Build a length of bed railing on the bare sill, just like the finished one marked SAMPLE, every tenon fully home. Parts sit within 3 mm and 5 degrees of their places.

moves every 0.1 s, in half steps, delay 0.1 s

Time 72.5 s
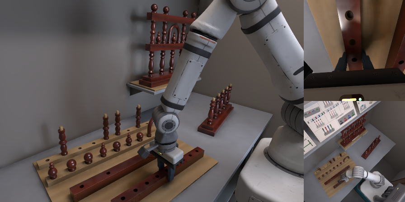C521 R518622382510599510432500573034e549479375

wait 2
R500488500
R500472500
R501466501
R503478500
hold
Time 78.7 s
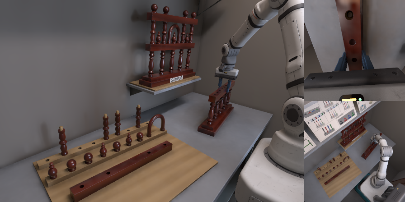C521 R606581509508599511417500556034e610469427

R500498500500500500500
hold
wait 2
R500500500500500500510
hold
hold
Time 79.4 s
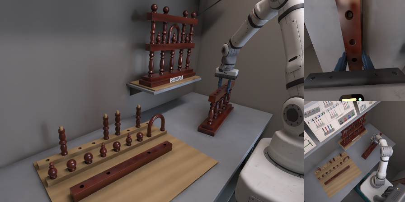C521 R606581509508599511417500556040e610469426

hold
R500498500
R500486500
R499470499
R488450489500498500500
R470436476500494500500
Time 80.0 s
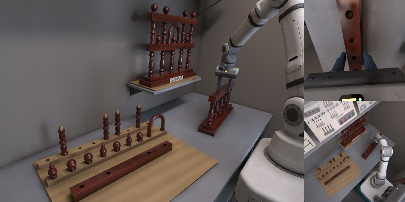C521 R606578509508599511417500556044e610468425

R440444454500486500500
R412468432500480500500
R395494419499478501500
R391508418499478501500
R392516419499478501500
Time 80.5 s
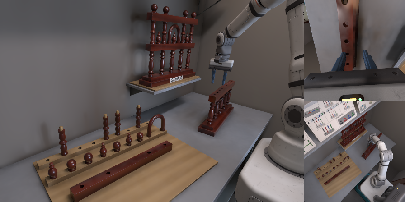C521 R589568496506599512411500545044e606461411

R391520418500476500500
R390520416500476500500
R390520416499476501500
R390520419499478501500
R390520419499478501500
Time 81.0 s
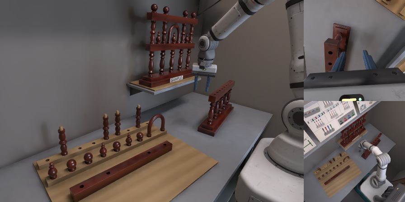C521 R562572475504599514403501526044e598459402

R391520418499476501500
R391518418499476501500
R391518418500478503500
R388520418500478503500
R388520418499476501500
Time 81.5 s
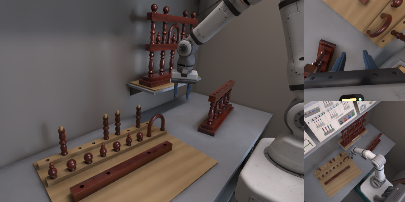C521 R534577454501599514400500506044e588460398

R388520418499476501500
R390518419499476501500
R391518418500476500500
R390520416500476500500
R388520418499478501500
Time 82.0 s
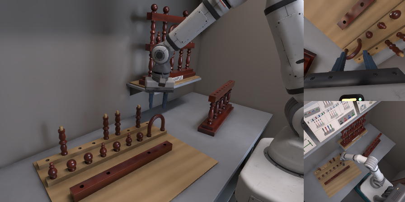C521 R506581433498599514401501485044e573465393

R390520416499478501500
R391520418499476501500
R390520416499476501500
R390518419499476501500
R390518419500476503500
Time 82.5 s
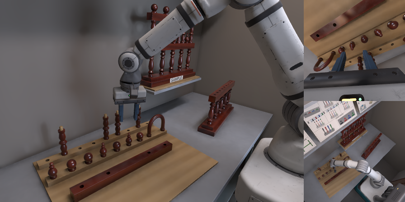C521 R478586412496599513406501465044e555475387

R390518416500478503500
R390520416500478500500
R391520418500476500500
R391520418499476501500
R392520419499478501500
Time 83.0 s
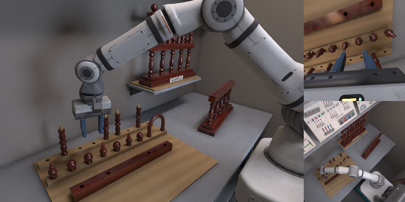C521 R449591391493599512415501447044e537491378

R402526427500480503500
R414536437500482503500
R441538456499486501500
R467538476500492500500
R488524492
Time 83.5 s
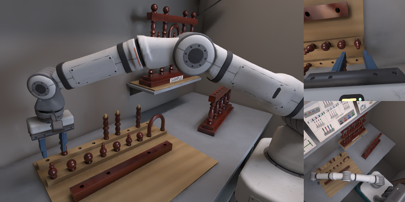C521 R427598373491599510425500434044e522517370

R496510498
hold
hold
R498518504
R498538507
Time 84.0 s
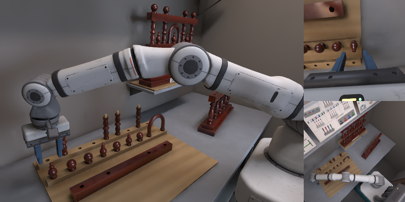C521 R425602372491599510426500433044e521521369

R497560505
R499566501
R501560499
R500542500
R500522500
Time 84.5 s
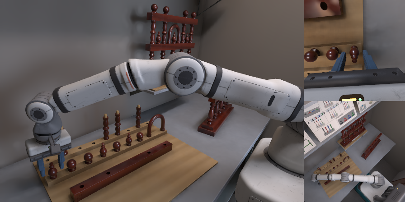C521 R425615373491599510426500433044e519528370

hold
hold
hold
R500500500500500500460
R500500500500500500460
R500498500500500500460
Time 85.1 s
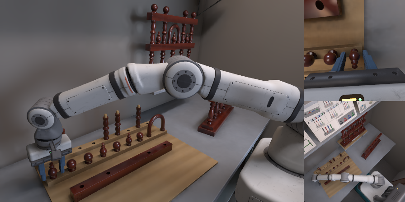C521 R425618373491599510426500433044e518530370

R500498500500500500465
hold
hold
R501490499
R503472500
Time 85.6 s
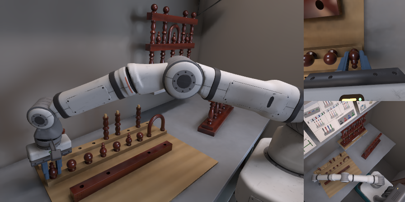C521 R424618373491599510426500433025e518530370

R500466500
R500480500
R500496500
hold
hold
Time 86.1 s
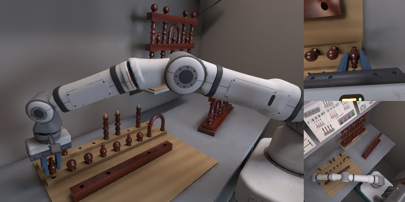C521 R425613373491599510426500433025e519527370

hold
R501480501
R510456508
R531434526
R557428546
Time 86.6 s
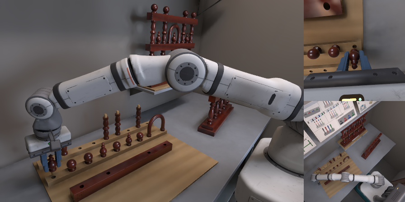C521 R425609374491599510426500433025e520524370

R581436567
R599454580
R607468589
R609476591
R610478589
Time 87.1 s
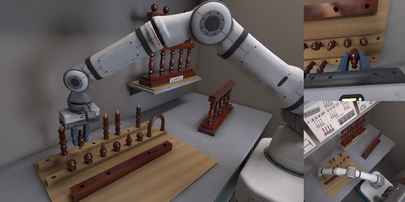C521 R446596391490599510426500432025e534495379

R610478589
R610478589
R610478592
R608478591
R609478591
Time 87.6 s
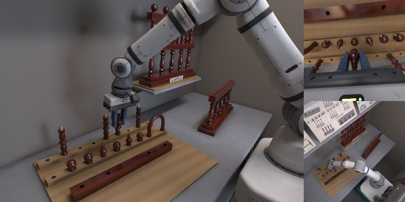C521 R474590414490599510426500432025e553477389

R610478589
R609478591
R609478591
R609478591
R609478591
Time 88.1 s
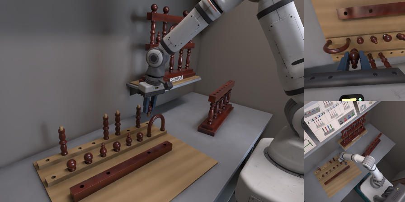C521 R502584437490599510426500432025e571467397

R608478591
R610478592
R610478592
R610478592
R609478591
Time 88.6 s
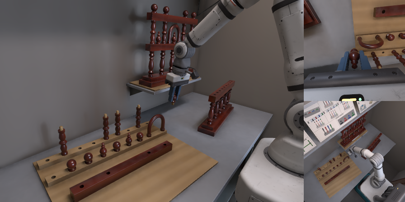C521 R531579460490599510426499432025e587462402

R607478592
R608478594
R608478594
R608478594
R610478592
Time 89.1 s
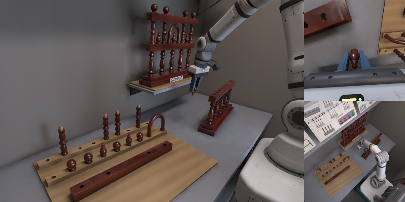C521 R559573483490599510426499433025e598461409

R610478592
R608478594
R608478594
R608478594
R611478594
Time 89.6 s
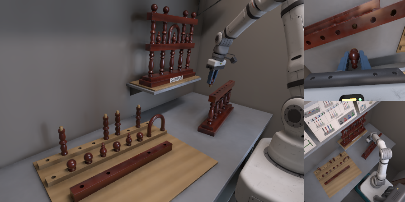C521 R587568506491599510426499433025e607465419

R610478592
R609478591
R600482585
R589488576
R566496556
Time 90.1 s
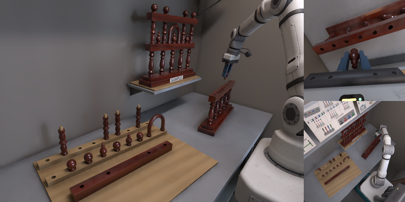C521 R614562529491599509426499433025e617474435

R542502535
R520504517
hold
hold
hold
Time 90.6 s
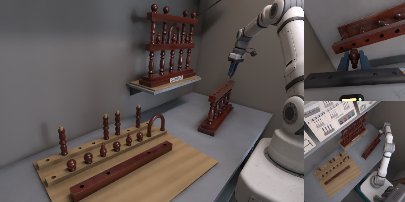C521 R625563537491599510426500433025e622480442

hold
hold
R500506500
R501514499
R501520499
R501522499
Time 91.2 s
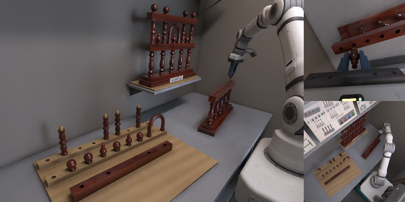C521 R625564537491599510426500433025e622480442

R501522499
R501524499
R500522500
R500522500
R500520500
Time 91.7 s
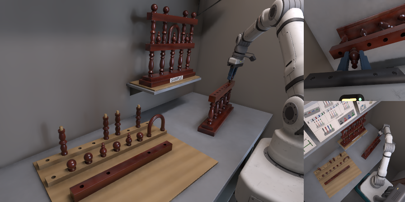C521 R625570537491599510426500433025e622482443

R500520500
R500512500
hold
hold
R500500500
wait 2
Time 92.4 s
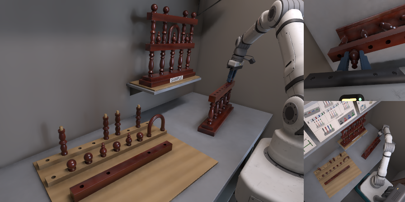C521 R625573537491599510426500433025e622482444

hold
R500500500500500500519
hold
hold
hold
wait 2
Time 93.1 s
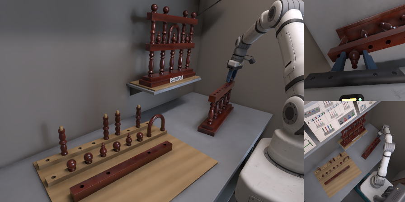C521 R625573537491599510426500433044e622482444

R500494500
R500478500
R497454497
R489428491
R471416477
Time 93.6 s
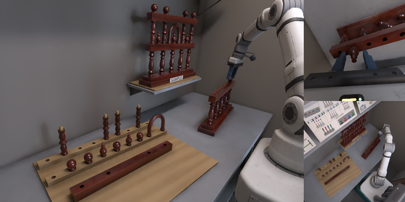C521 R624567536491599510426500433044e622481443

R440426452
R413456427499500499500
R397492415
R394518415496500498500
R394530415
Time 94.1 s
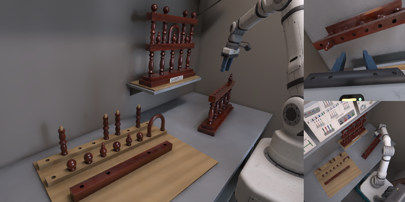C521 R605555521492599510426501433044e614470428

R394532415496500498500
R393532414
R393532414
R393532414497500500500
R393532414
